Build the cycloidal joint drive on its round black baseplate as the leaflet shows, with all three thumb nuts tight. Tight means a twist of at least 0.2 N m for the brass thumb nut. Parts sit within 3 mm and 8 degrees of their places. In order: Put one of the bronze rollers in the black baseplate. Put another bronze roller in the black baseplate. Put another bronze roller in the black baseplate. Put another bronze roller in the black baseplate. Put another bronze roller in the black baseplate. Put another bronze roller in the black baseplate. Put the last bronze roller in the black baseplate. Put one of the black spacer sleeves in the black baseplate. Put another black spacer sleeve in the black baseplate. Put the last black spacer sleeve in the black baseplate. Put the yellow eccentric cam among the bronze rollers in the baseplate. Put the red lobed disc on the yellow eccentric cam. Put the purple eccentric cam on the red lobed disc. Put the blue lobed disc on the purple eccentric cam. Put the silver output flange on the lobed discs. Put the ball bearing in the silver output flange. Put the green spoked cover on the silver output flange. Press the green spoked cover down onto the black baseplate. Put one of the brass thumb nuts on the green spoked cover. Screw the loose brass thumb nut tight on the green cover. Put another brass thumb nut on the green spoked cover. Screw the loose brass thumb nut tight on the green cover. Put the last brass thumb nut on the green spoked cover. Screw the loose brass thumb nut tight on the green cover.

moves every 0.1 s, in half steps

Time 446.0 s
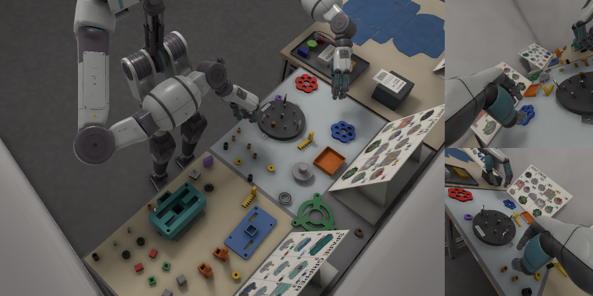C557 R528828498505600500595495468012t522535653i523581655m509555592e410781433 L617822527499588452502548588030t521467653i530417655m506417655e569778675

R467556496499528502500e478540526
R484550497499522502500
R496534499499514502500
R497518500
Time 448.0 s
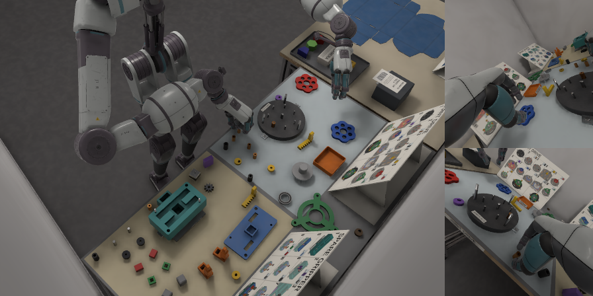C557 R525845499503600498588496452012t522535653i523581655m509555592e409792441 L617822527499588453502547588030t521467653i530417655m506417655e569778675

hold
Rt500503500i500497500
Rt500505500i501496500
Ri501495500
Rt500504500i501495500
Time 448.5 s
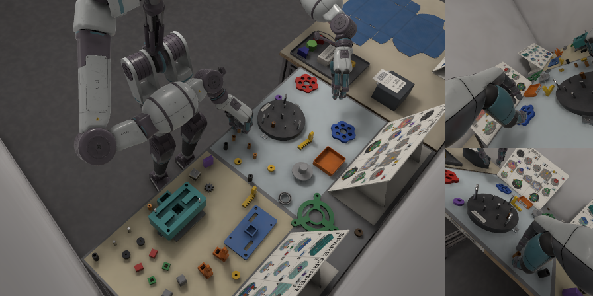C557 R525845499503600498588496452006t522539653i524576655m509555592e409792441 L617822527499588453502547588030t521467653i530417655m506417655e569778675

Rt500504500i500496500
Rt500504500i500496500
Rt500501500i500499500
Rt500504499i501496499m500500499
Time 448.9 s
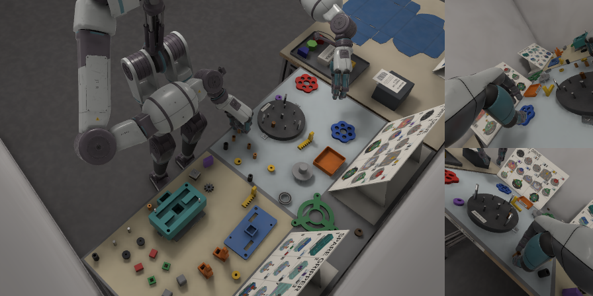C557 R525845499503600498588496452002t522542653i524574655m509555592e409792441 L617822527499588453502547588030t521467653i530417655m506417655e569778675

Rt500507497i501492497m500499496
Rt500508497i501492497
R500492500t501509498i501491498m500500496e504494495
R500478500i501492498m500500496e508488491
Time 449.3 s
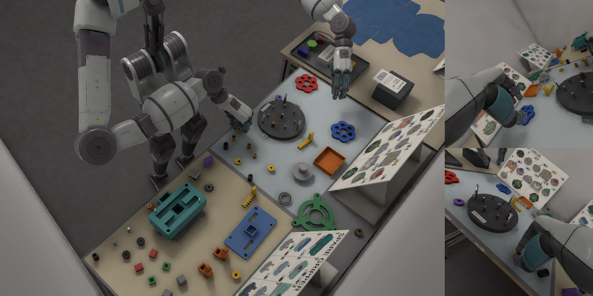C557 R525844500503600498588496452000t521543653i524572655m509554588e409792440 L617822527499588453502547588030t521467653i530417655m506417655e569778675

R500460500m500500496e512484489
R502442501t501505498i501494498m500500496e516482487
R515428507t501503499i501497499m500500496e536484488
R533420517m500501497e565486494
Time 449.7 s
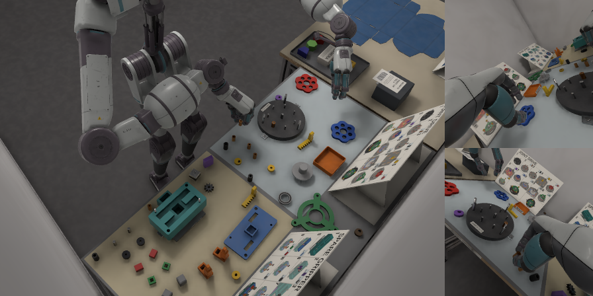C557 R527832500504600499588496452001t521542653i524572655m509554582e412789438 L617822527499588453502547588030t521467653i530417655m506417655e569778675

R558428530t501505499i500496499e596494504
R582448543t501504499i500496499m500501500e618502518
R595476551m500500501e622512532
R597496550m500500502e612516541
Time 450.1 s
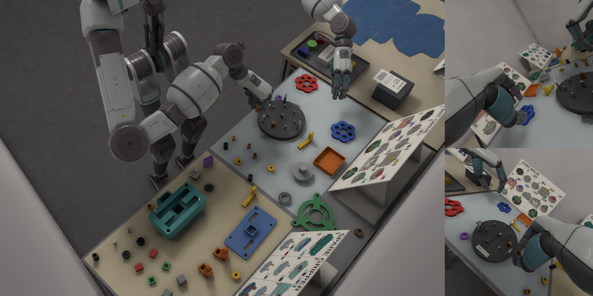C557 R544823509503600499588497452001t522542653i524573655m509555582e434789441 L617822527499588453502547588030t521467653i530417655m506417655e569778675

R579518540e580518538
R551540527t501505499i501495499e542520530
R525550513t501506498i501494498m500500499e512520520
R509544505t501507498i501493497m500500497e494516510
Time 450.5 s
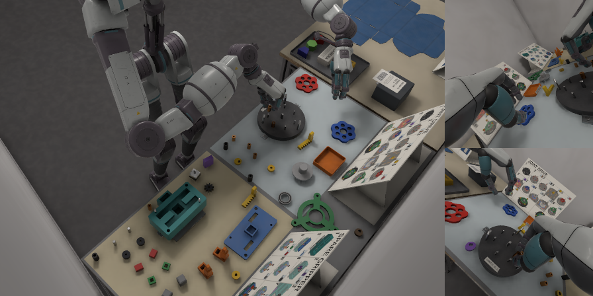C557 R554830514503600498588497452001t522542653i524572655m509555583e446793447 L617822527499588453502547588030t521467653i530417655m506417655e569778675

R500528500t501508498i501492497
R498514499t501507498i501494498m500501497
Rt500504499i500497499m500500499
Rt500503499m500500501
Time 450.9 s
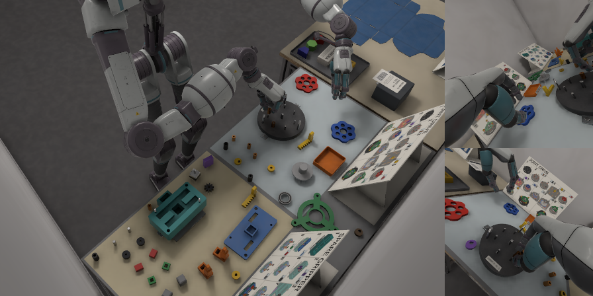C557 R554833514503600498588496452001t522543653i524573654m509555580e445794448 L617822527499588453502547588030t521467653i530417655m506417655e569778675

Rm500499503
hold
R499504502m500500502
R499508502
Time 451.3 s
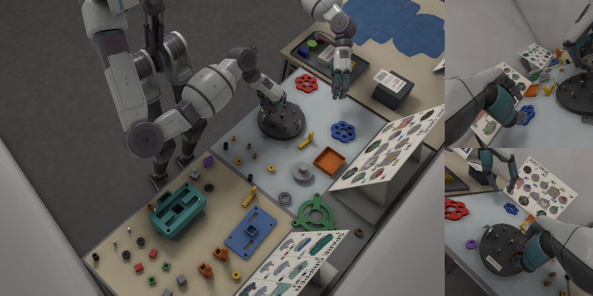C557 R554834514503600498588496452001t522542653i524573654m509555583e445794448 L617822527499588453502547588030t521467653i530417655m506417655e569778675

R500510500
R500510500
R500512500
R500510500
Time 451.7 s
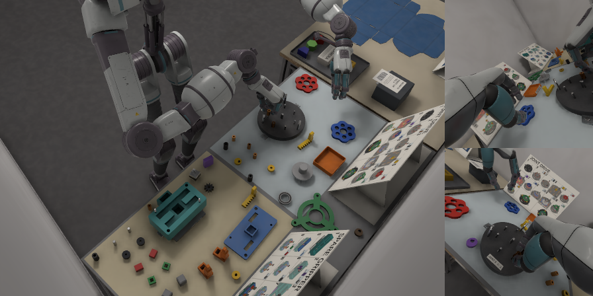C557 R554836514503600498588496452001t522542653i524573654m509555583e444795449 L617822527499588453502547588030t521467653i530417655m506417655e569778675

hold
hold
hold
R500506500
R500514500
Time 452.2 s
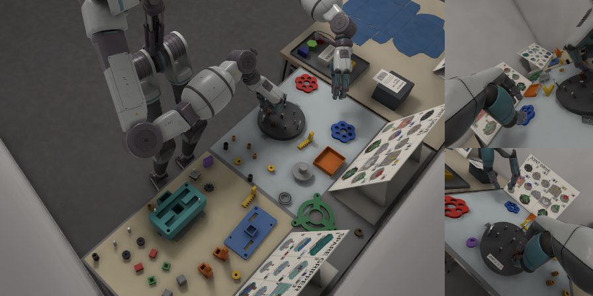C557 R554837514503600498588496452001t522542653i524573654m509555583e444795449 L617822527499588453502547588030t521467653i530417655m506417655e569778675

R500518500
R500516500
R500514500
R498510499
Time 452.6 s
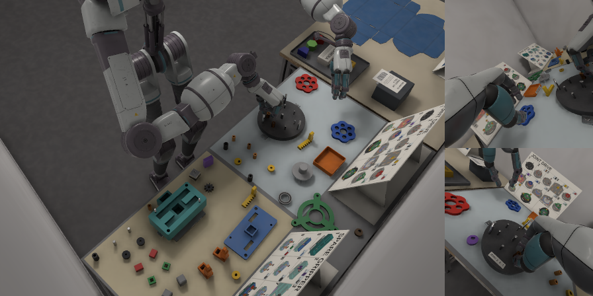C557 R554840514503600498588496452001t522542653i524573654m509555583e443797450 L617822527499588453502547588030t521467653i530417655m506417655e569778675

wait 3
Rt500502500i500498500
Rt500499500i500499500
Ri500501500
hold
Rt500499500i500501500
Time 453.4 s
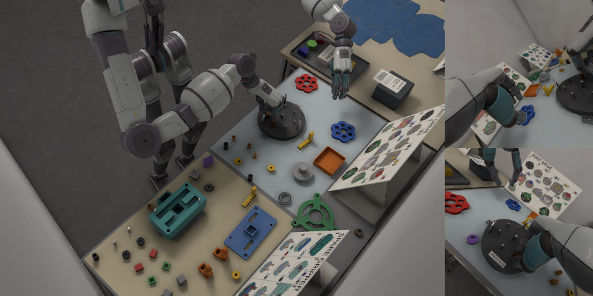C557 R554840514503600498588496452004t521541653i524574655m509555583e442797450 L617822527499588453502547588030t521467653i530417655m506417655e569778675

Rt500498500i500502500
Rt500495500i499506500
Ri499506500m500499504
Rm500499506
Rt500498500i500502500m500500506
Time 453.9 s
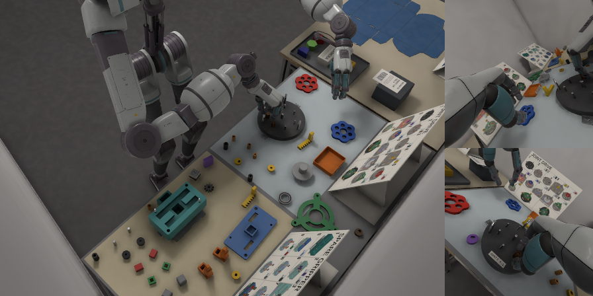C557 R554840514503600498588496452011t521536653i523580655m509554587e442797450 L617822527499588453502547588030t521467653i530417655m506417655e569778675

R502494501i500501500m499500505
R502480501e508488494
R500462500m500500503e513482490
R498448499e515480489
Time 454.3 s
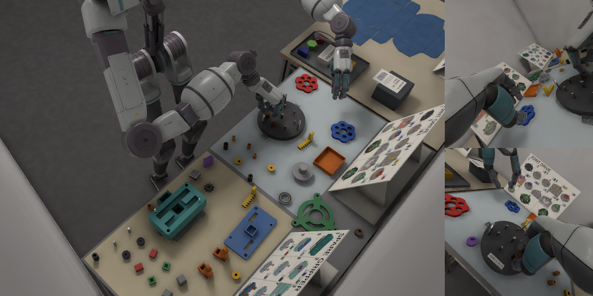C557 R554836514504600498588496452012t521535653i523581655m508554592e444795449 L617821527499588452502548588030t521467653i530417655m506417655e569778675

R492444488500502500500e506480484
R481442466500506500500e488474474
R467454443500508500500
R455472423500508500500
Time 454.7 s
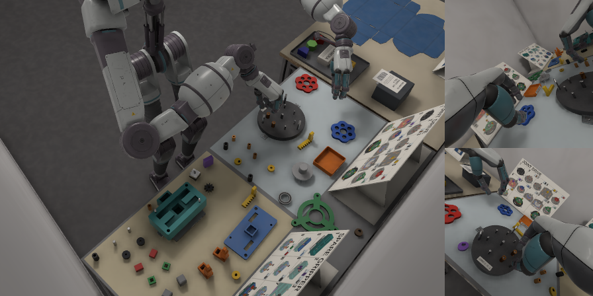C557 R550825508504600498586495449012t521535653i523581655m509554593e441790444 L617822527499588452502548588030t521467653i530417655m506417655e569778675

R447494414502508501500e417476459
R445504410500508503500e410474461
R450516414499508502500e411478469
R453528422500508500500e413484479
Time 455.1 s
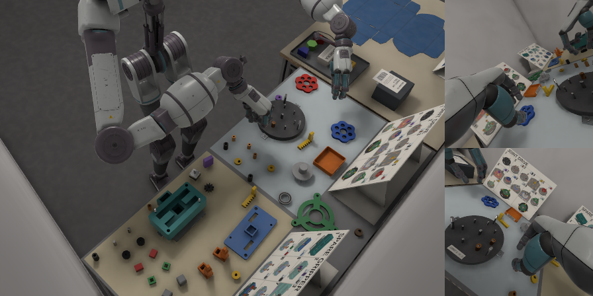C557 R540825492503600498583496445012t521535653i523581655m509554593e423785436 L617822527499588452502548588030t521467653i530417655m506417655e569778675

R462540437500508500500e427492488
R472546453500506500500e444500498
R483548470500506500500e465506504
R492546485
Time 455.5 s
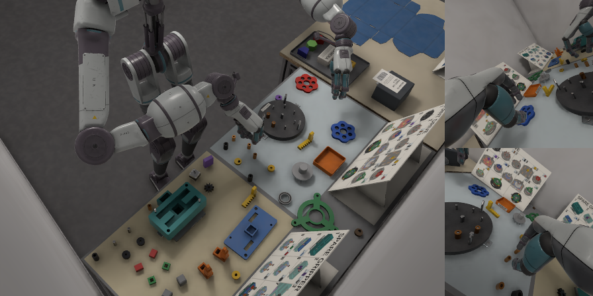C557 R532835479503600499580497440012t521535653i523581655m509554593e410785435 L617822527499588453502547588030t521467653i530417655m506417655e569778675

R500530494
R498514499498502499500
hold
hold
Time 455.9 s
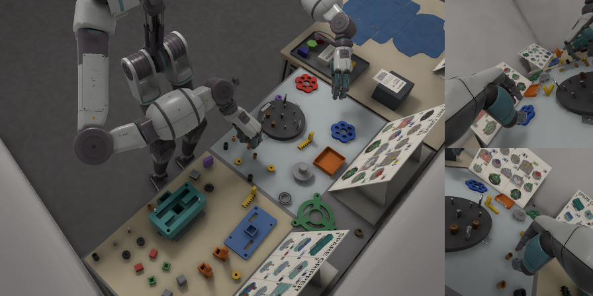C557 R532839479504600498579496439012t521535653i523581655m509554593e409786436 L617822527499588453502547588030t521467653i530417655m506417655e569778675

hold
R506506508
R511510515
R511514515
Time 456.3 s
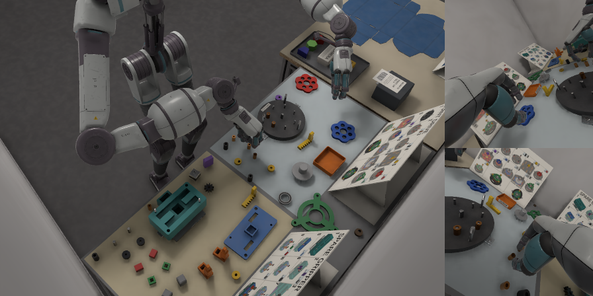C557 R533840480504600498579496439012t521535653i523581655m509554593e410788437 L617822527499588453502547588030t521467653i530417655m506417655e569778675

R506516508499500502500
R503518503
R500518500
R500516500
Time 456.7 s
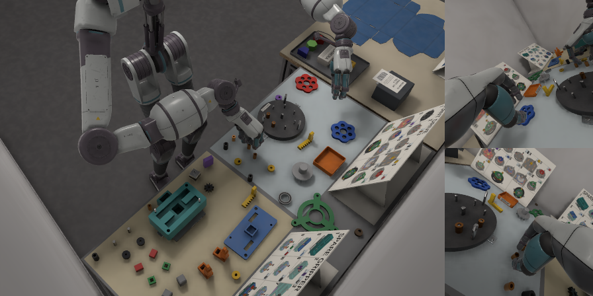C557 R534843481503600497579496439012t521535653i523581655m509554593e411790438 L617822527499588453502547588030t521467653i530417655m506417655e569778675

R500514500
R502510501
hold
R500502500
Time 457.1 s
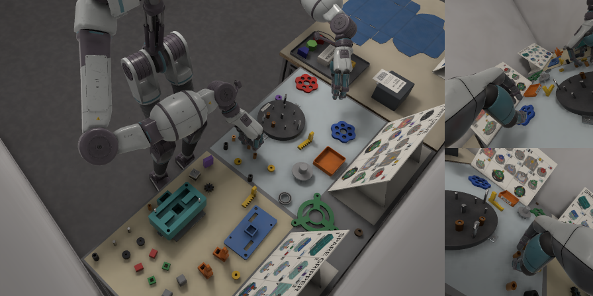C557 R534845481503600497579496439012t521535653i523581655m509554593e411791439 L617822527499588453502547588030t521467653i530417655m506417655e569778675

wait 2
Rt500502500i500497500
Rt500506500i500496500
Rt500509500i500496500
Rt500503500i501495500
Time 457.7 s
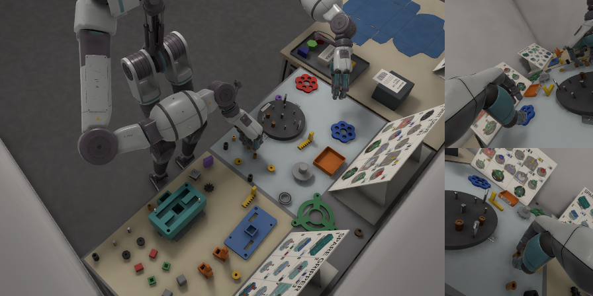C557 R534845481503600497579496439005t521540653i523578655m509554593e411791439 L617822527499588453502547588030t521467653i530417655m506417655e569778675

Rt500503500i501495500
Rt500500501i500498500
Rt500503499i500497499m500500499
Rt501507498i501494498m500500496
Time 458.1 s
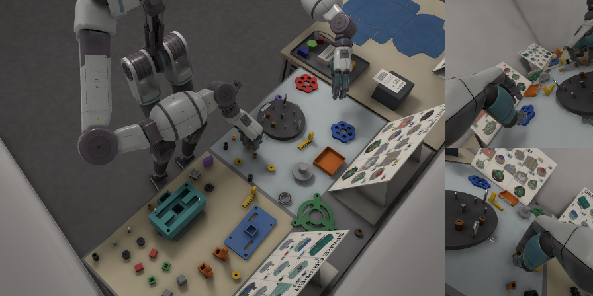C557 R534845481503600497579496439002t521542653i524574655m509554593e411791439 L617822527499588453502547588030t521467653i530417655m506417655e569778675

Rt501509497i501492497
Ri501493498m500500496
R500492500i501493498m500500496
R500480500m500500496e505488491
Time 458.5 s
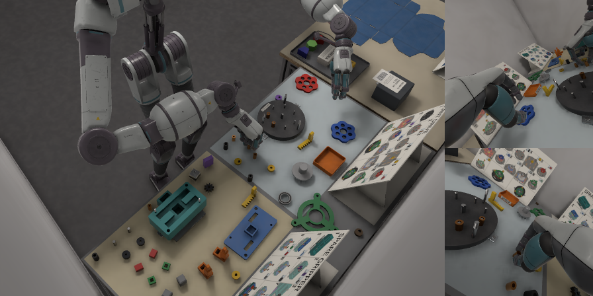C557 R534845481503600497579496439000t521544652i524573654m509554587e411790439 L617822527499588453502547588030t521467653i530417655m506417655e569778675

R500462500m500500496e507482488
R502448501m500500496e510480488
R510434506e526482488
R527426518502502501500m500500496e552484491
